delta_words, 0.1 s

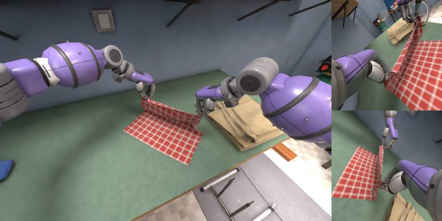R 138 338 362, 3 100 5, -63 -2 77, 0, tips 15 42 123, 21 55 126, 4 56 125, -13 50 122. L -85 356 492, 3 100 5, -91 4 -42, 0, tips 16 -44 123, 21 -58 126, 4 -59 126, -13 -52 121. Base. Head 8 42. Camera 494, 0 67 74, 100 0 0

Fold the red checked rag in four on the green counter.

R left 9 down 2 near 17 tipnear 2 ccw 1 tipleft 1t501512494i499490496m500496498r500500499 L left 8 down 2 near 15 tipnear 2 cw 2 tipleft 1t501490496i499510497m500506498r500500500 B500500500
